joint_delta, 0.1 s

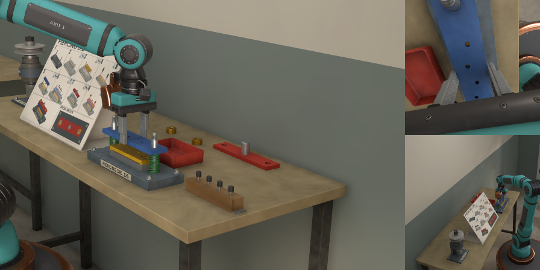R joints 55 -15 124 0 72 -137, 305 -346 91, 0 0 -100, -99 14 0, 50. Base. Camera -795 -1626 590, 70 66 -28, 69 -72 3

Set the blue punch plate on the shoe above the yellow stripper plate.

R500500501500499500490 B500500500
